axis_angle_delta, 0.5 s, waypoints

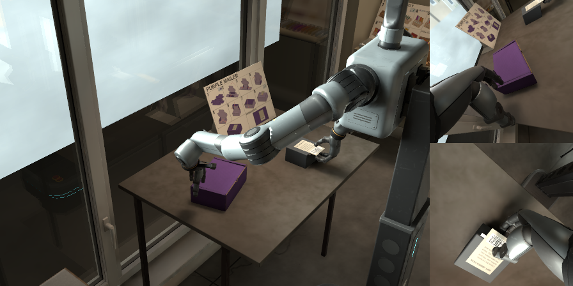R 354 -281 80, 85 -4 -52, -52 3 -85, 31, tips 17 23 123, 26 71 125, 6 70 125, -15 71 121. L 554 316 148, -2 6 -100, -48 88 6, 77, tips 17 0 124, 28 -93 125, 6 -93 125, -17 -93 121. Camera -403 1477 1263, 51 -68 -53, -80 -60 0

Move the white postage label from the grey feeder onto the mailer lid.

right position: 0.0 0.0 0.0; rotation: -0.17 0.12 0.98 0.4; gripper: 1.6; thumb: 0.0 0.7 0.0; index: 0.0 -0.8 0.0; middle: 0.0 -0.9 -0.1; ring: 0.0 -0.8 0.0
left position: 0.0 -0.1 0.0; rotation: 0.16 -0.98 -0.13 0.1; gripper: 7.6; thumb: 0.0 0.0 0.0; index: 0.0 0.1 0.0; middle: 0.0 0.0 0.0; ring: 0.0 0.0 0.0
